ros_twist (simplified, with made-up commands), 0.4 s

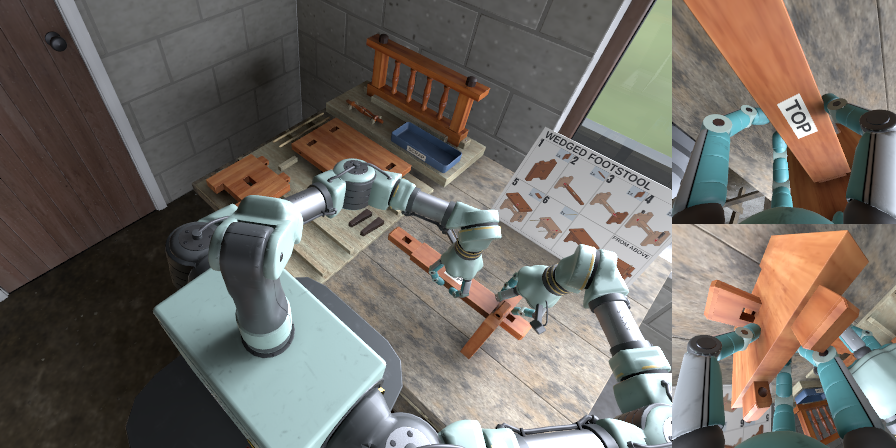R 534 -182 964, 1 37 -93, 2 93 37, 20, tips 0 -38 147, 5 5 148, -7 4 148. L 517 -62 903, 2 2 -100, 100 1 2, 49, tips 0 53 146, 19 -14 143, -15 -15 143. Base. Camera -78 -211 1790, 46 43 -78, 70 -71 2

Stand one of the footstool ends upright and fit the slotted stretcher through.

right_twist: {linear: {x: 0.002, y: -0.001, z: 0.000}, angular: {x: 0.00, y: 0.00, z: 0.00}}
right_gripper: {position: 0.027}
right_thumb: {thumb_x: 0.000, thumb_y: 0.049, thumb_z: -0.024}
right_index: {index_x: -0.048, index_y: -0.029, index_z: -0.055}
right_middle: {middle_x: 0.049, middle_y: -0.027, middle_z: -0.054}
left_twist: {linear: {x: 0.001, y: 0.000, z: 0.000}, angular: {x: 0.00, y: 0.00, z: 0.00}}
left_gripper: {position: 0.034}
left_thumb: {thumb_x: 0.000, thumb_y: 0.030, thumb_z: 0.012}
left_index: {index_x: 0.007, index_y: -0.020, index_z: 0.006}
left_middle: {middle_x: -0.003, middle_y: -0.019, middle_z: 0.005}
cmd_vel: {linear: {x: 0.000, y: 0.000}, angular: {z: 0.000}}
